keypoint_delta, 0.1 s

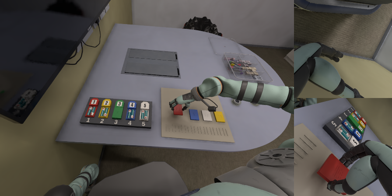R 183 512 301, -3 100 0, -100 -3 7, 40, tips 13 12 105, 17 64 105, 3 65 105. L -303 857 -135, -35 5 -94, -20 -98 2, 81, tips 13 10 103, 18 -89 104, 3 -90 105. Base. Head -17 46. Camera 1327, 4 81 58, 100 -5 0

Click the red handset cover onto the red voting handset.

R457500500484499502514500499t503535489i500478494m500489497 L500500500500500500500500500 B500500500
